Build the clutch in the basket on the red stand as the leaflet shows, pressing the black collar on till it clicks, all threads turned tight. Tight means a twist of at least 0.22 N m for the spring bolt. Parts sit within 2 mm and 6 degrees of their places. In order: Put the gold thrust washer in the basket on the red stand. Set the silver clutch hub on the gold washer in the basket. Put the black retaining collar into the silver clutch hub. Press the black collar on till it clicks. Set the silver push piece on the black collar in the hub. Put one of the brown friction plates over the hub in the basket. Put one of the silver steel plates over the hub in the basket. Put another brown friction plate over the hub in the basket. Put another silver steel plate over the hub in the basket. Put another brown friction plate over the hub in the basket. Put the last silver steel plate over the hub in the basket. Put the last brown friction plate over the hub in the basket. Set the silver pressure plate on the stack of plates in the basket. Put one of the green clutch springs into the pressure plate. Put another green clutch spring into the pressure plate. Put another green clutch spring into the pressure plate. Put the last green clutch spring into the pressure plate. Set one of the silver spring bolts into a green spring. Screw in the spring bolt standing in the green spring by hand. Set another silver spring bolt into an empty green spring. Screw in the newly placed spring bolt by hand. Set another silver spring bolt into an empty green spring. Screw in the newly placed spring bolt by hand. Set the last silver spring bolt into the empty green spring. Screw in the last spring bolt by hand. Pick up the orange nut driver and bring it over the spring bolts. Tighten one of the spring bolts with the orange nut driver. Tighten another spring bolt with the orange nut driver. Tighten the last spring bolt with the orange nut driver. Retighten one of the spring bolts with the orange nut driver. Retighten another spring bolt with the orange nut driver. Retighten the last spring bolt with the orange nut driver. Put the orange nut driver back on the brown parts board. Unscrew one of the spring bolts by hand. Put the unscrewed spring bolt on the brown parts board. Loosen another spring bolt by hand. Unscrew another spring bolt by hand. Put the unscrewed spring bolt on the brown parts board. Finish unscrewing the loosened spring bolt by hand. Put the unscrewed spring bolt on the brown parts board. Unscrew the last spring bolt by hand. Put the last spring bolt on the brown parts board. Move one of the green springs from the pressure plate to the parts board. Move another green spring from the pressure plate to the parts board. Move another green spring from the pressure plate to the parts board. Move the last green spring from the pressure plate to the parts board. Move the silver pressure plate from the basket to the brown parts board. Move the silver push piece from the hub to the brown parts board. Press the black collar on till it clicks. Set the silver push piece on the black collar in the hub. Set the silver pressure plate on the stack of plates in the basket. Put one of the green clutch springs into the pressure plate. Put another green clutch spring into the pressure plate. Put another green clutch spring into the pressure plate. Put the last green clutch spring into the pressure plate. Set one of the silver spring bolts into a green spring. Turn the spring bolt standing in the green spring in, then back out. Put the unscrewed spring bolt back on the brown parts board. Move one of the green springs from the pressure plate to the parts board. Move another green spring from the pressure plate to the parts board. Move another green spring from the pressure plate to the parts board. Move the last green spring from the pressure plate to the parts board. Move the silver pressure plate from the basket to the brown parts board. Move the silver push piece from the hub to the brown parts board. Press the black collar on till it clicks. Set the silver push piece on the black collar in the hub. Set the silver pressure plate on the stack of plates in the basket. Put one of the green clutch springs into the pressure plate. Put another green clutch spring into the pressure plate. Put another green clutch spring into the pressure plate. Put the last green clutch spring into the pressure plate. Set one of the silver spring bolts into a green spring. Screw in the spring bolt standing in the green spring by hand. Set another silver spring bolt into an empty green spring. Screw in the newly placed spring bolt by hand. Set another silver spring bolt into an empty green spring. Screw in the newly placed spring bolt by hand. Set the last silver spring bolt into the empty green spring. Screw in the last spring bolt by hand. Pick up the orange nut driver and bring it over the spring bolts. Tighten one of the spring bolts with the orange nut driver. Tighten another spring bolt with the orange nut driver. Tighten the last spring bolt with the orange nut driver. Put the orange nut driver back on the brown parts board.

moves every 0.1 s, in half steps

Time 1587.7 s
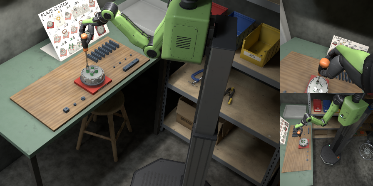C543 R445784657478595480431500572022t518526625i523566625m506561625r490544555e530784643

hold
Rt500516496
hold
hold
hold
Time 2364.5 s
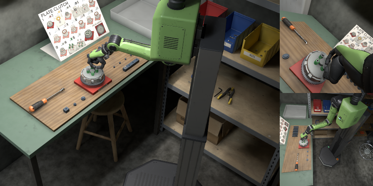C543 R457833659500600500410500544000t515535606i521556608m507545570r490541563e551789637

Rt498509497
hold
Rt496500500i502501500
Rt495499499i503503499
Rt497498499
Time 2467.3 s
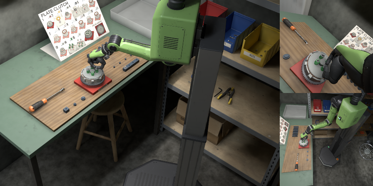C543 R456833658500600500410500544000t518535606i519556608m506544564r490542556e551789636

R500494500i501494497
hold
R500494498
R500494498t500506497i501494496
hold
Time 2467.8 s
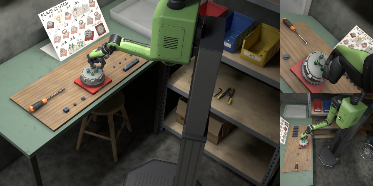C543 R456832658500600500410500544000t518535606i518556609m506545563r490543556e551789636

hold
Rt500502500i500498500
R500500500t500500502i500500502m500499512r500497510
Rt500502502i500499502
Rt500503501i500499501
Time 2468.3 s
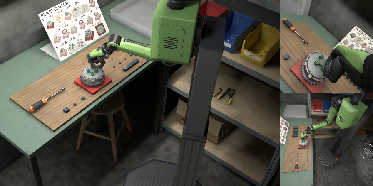C543 R456832658500600500410500544000t518539606i519552608m506543572r490540563e551789636

Rt500499500i500499500
Rt500502498i500497498m500500499r500501500
Rm500500497r500501498
Rt501504498i501496498m500500497r500500497
Rt500503499i500498499m500500497r500500497
Rm500500497r500500497
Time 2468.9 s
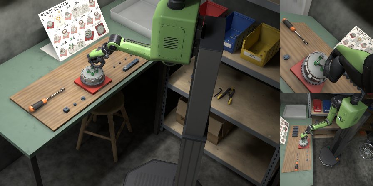C543 R456832658500600500410500544000t517540606i519551608m506543571r490541563e551789636

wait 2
Rt501501499i500500499
Rt500496500i499505500m500500502r500500502
Rt501492501i499510500r500499505
Rt500492502i499510500m500500502
Rt500495500m500500502
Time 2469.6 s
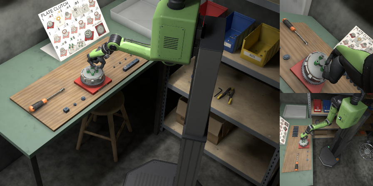C543 R456832658500600500410500544003t518533607i518560607m506543571r490540565e551789636

Rm500500502
Rm500500502
Rm500500502
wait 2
R500502500
R500504502
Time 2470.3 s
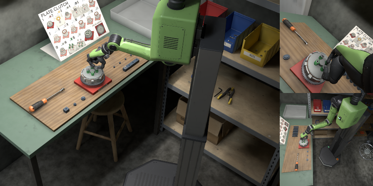C543 R456832658500600500410500544006t517532606i518563607m506543574r490540566e551789636

R500506502
R502506504
R502506502
hold
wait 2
Rt500505500i500495500
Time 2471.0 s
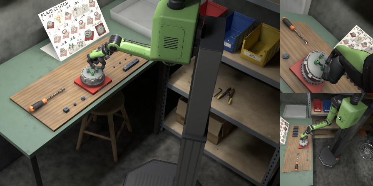C543 R457833659500600500410500544006t517532606i518563607m506543574r490540566e552789637

hold
hold
Rt500497500i500495500
hold
Rt500497500i500499500
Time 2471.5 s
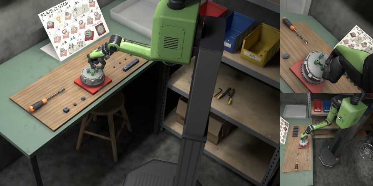C543 R457833659500600500410500544002t517533606i518556608m506543574r490540566e552789637

Rt500502499i500499498r500500499
Rt501504499i501498498m500500497r500500497
R500500500
Rt500503499i500497499m500500497r500500497
Rt500504499i500496499m500500497r500500497
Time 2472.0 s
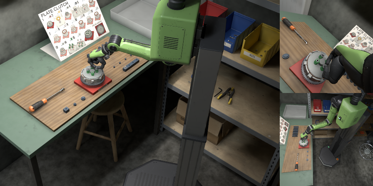C543 R457833659500600500410500544000t518535606i519556607m507543571r490540563e551789637

Rt500505498i500495498m500500497
Ri501495498m500500497r500500497
Rt501506498m500500497r500501497
Rm500500497
hold
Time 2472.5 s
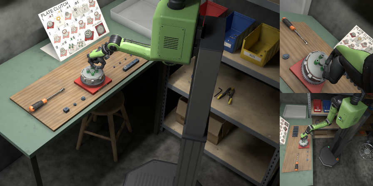C543 R457833659500600500410500544000t517535606i519556608m507544566r490541558e551789637

Ri501494497m500501497r500501498
hold
hold
Rm500501499r500501499
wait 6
Rt501505498i501496498m500500501r500500501
Rt500499500i500503500m500500502r500499502
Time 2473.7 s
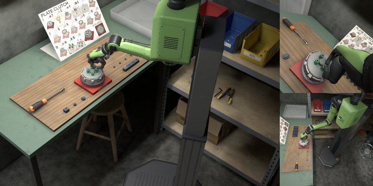C543 R457833659500600500410500544001t517535606i519556608m507545563r490543556e551789637

Rt500497500i500505500m500500503
Rr500499502
Rt501498500m500500502r500500502
Ri499501500m500500502r500500502
Rr500500502
Rt501502499i500497499
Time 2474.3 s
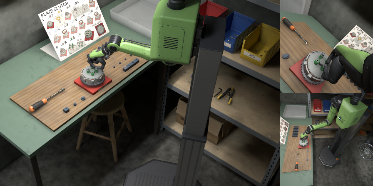C543 R457833659500600500410500544006t518532606i518561608m507545567r490541560e551789637

Rt500505499i501493499m500500501
Rt500508498i501490498r500500501
Rt499508498i502491498m500500501
Ri501493497
Rt498508497m500500501
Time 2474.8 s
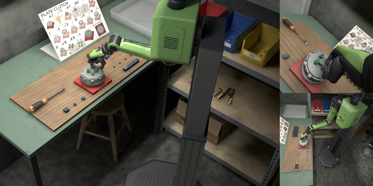C543 R457833659500600500410500544001t518535607i519556608m507545568r490541561e551789637

Ri502493496
Rt498508496
Rt498508496i503492496
Rt498509496r500500501
Ri500492496
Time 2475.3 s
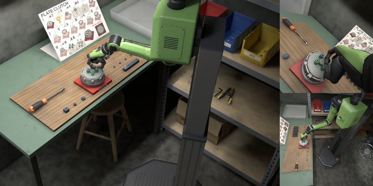C543 R457833658500600500410500544000t514536607i524555608m507545569r490541562e551789637

Ri499492496
Rt496502500i501499500m500500501
Rt495500500i503501500
Rt495499499i503503500
Rt499497500i502504500
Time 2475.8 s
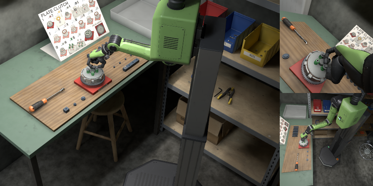C543 R457833659500600500410500544000t508536606i527555608m507545570r490541562e551789637

R500500500500500500500t503497500i497505500
Rt508497500i493504500
Rt509498500i491503500
Ri494500499
Rt503503499i498496499
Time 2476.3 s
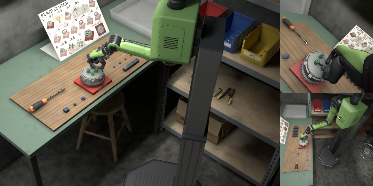C543 R457833659500600500410500544005t518533607i518560607m507545570r490541562e551789637

Rt501507498i501492498
Rt501509497i502490497
Rt499507498
hold
Rt498508497
Rt498508496
Rt498508496i502492496
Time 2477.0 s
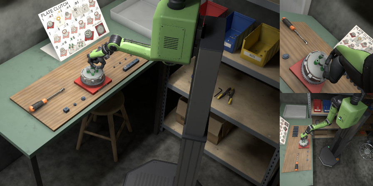C543 R457833659500600500410500544000t516535607i519556608m507545570r490541562e551789637

Rt498509496
Rt498509496
Ri500491496
Rt499509496
Rt496501499i503499499
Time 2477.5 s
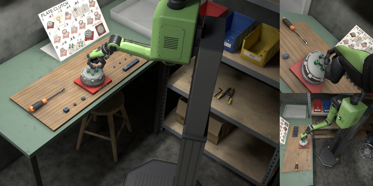C543 R457833659500600500410500544000t512537607i524554608m507545570r490541562e551789637

Rt495498500i504502500
Ri503503500
Rt501497500i499505500
Rt507497499i495505500
Rt510497499i492504500
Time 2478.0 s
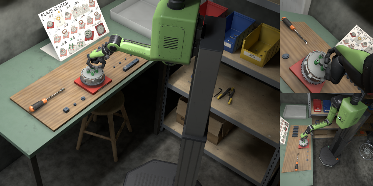C543 R457833659500600500410500544004t513533606i524560608m507545570r490541562e551789637

Rt508499500i493501500
Rt504502499i496497499
Rt502506499i500493498
Rt501508498i502490498
Rt499507498i501492498
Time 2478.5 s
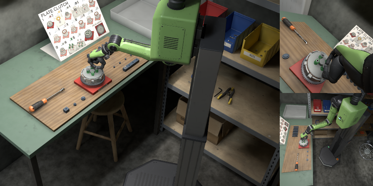C543 R457833659500600500410500544001t519535606i519556608m507545570r490541562e551789637

hold
Rt498508497
R500502500i502493496
Rt498508496i503492496
Rt498509496
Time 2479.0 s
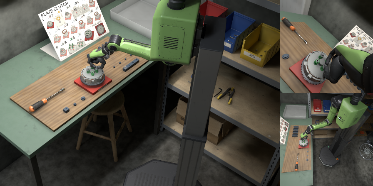C543 R457833659500600500410500544000t516535607i521556608m507545570r490541562e551789637

Rt498509496
Ri500492496
Ri499492496
Rt496502499i502498499
Rt494499500i503501500
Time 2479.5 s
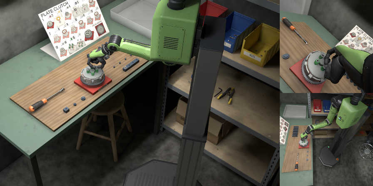C543 R457833658500600500410500544000t511537606i525554608m507545570r490541562e551789637

Ri504503500
Rt499497500i501504500
Rt505497500i497505500
Rt509497500i493504500
Rt509498500i492503500
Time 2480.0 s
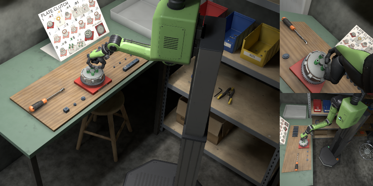C543 R457833659500600500410500544005t515533607i522560608m507545570r490541562e551789637

Rt506500499i495499499
Rt502504498i498494498
Rt501508498i501491498
Rt499508498i501491498
hold
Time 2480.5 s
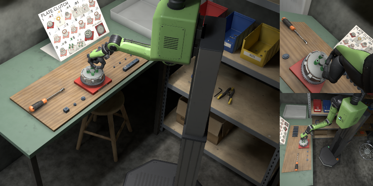C543 R457833659500600500410500544001t518535607i519556608m507545570r490541562e551789637

Rt498507497i501493497
hold
Rt498508497i503492496
Rt498508497
Rt498509496
Ri500492496
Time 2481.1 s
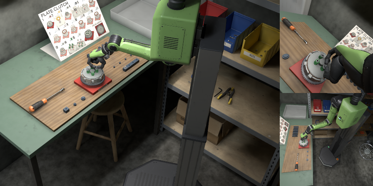C543 R457833659500600500410500544000t514536607i523555608m507545570r490541562e551789637

Rt499509496i499492496
Rt497502499i502498499
Rt495500499i502500499
Rt494498500i503503500
Rt497497500
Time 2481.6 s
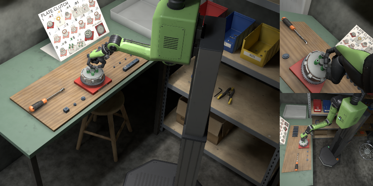C543 R457833659500600500410500544000t508536606i527556608m507545570r490541562e551789637

Rt502497500i498505500
Rt508497500i494504500
Rt510498500i492503500
Ri494501500
Rt504503499i497496499
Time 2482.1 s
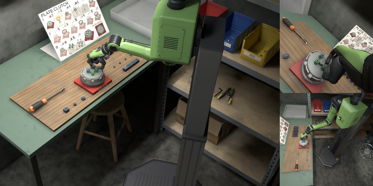C543 R457833659500600500410500544005t518533606i519560608m507545570r490541562e552789637

Rt501506498i500492498
Rt501509497i501490497
Rt499507498
hold
Rt498508497i502493496
Ri502492496
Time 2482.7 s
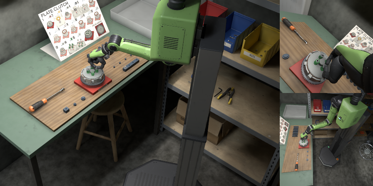C543 R457833659500600500410500544001t518535607i519556608m507545570r490541562e551789637

Rt498508496i503492496
Rt498509496
Rt498509497i501491496
Ri500492496
Rt500509497
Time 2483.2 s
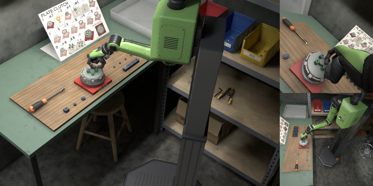C543 R457833659500600500410500544000t513537607i524554608m507545570r490541562e551789637

Rt497501499i502499499
Rt495498500i502502500
Rt496497499i502503500
Rt500497500i500505500
Rt506497500i496505500
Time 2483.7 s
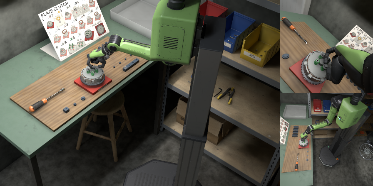C543 R457833659500600500410500544001t508535606i527557608m507545570r490541562e551789637

Rt509497500i492504500
Rt509498500i493502500
Rt505501499i496498499
Rt502505498i499494498
Rt501508498i501491498
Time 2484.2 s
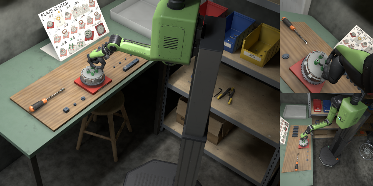C543 R457833659500600500410500544002t519534605i519558607m507545570r490541562e551789637

Rt499507498i501491498
hold
Rt498507497
Rt498508497i502493496
Rt498508497
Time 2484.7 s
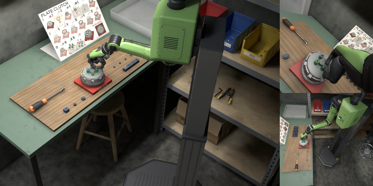C543 R457832659500600500410500544000t516535607i519556608m507545570r490541562e551789637

Rt498509497i503492496
Rt498509496
hold
Rt499509496i499491496
Rt497502499i502498499
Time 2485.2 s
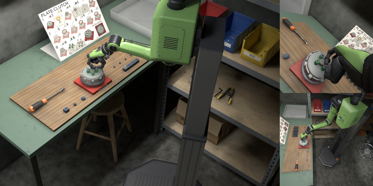C543 R457833658500600500410500544000t513536607i524554608m507545570r490541562e551789637

Rt495500499i504500499
Rt495499499i504503499
Rt498497500i502504500
Rt503497500i497505500
Rt508497500i493504500
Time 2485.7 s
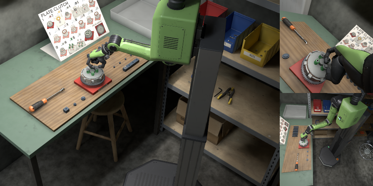C543 R457833659500600500410500544003t510534606i526559608m507545570r490541562e551789637

Rt509498500i491503500
Ri494500500
Rt503503499i498495499
Rt502507498i501491498
Rt501509498i502490498
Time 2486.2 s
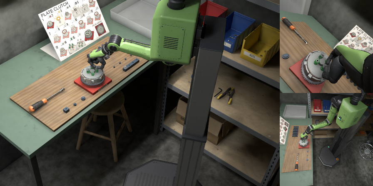C543 R457833659500600500410500544001t518535606i519557607m507545570r490541562e552789637

Rt499507498i501493498
hold
Rt498507497i501493496
Rt498508497i502492496
hold
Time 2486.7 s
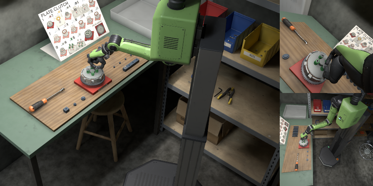C543 R457833659500600500410500544000t516535607i520556609m507545570r490541562e551789637

Rt498509496i502492496
hold
Rt499509497i501492496
Ri500492496
Rt496500499i503499499
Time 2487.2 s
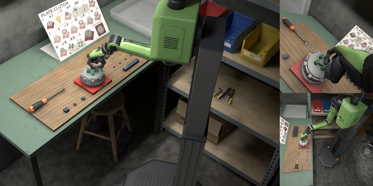C543 R457832659500600500410500544000t512537607i525554608m507545570r490541562e551789637

Rt495498499i504502499
Ri503503500
Rt501497500i499505500
Rt506497500i494505500
Rt509497500i491504500
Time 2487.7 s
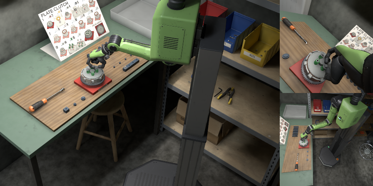C543 R457833659500600500410500544004t512534606i523560608m507545570r490541562e551789637

Rt508499500i493501500
Rt505502499i497497499
Rt502505499i500493499
Rt501508498i502490498
Rt499507498
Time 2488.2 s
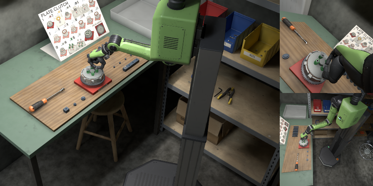C543 R457833659500600500410500544001t518535606i519556608m507545570r490541562e551789637

Ri501493497
Rt498507497i501493496
Rt498507497i501492496
Rt498508497i502492496
Rt498508497
Rt498509497i502492496
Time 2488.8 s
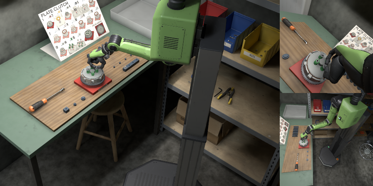C543 R457833659500600500410500544000t515536607i522556608m507545570r490541562e551789637

hold
Rt499509496i500492496
Rt496501499i501499499
Rt495499499i503501499
Rt495498500i503503500
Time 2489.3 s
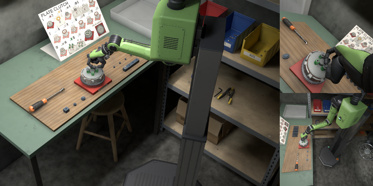C543 R457833659500600500410500544000t509537606i526554607m507545570r490541562e551789637

Rt499497500i501504500
Rt504497500i496505500
Rt508497499i492504500
Rt509498500i492503500
Rt506500500i495499500
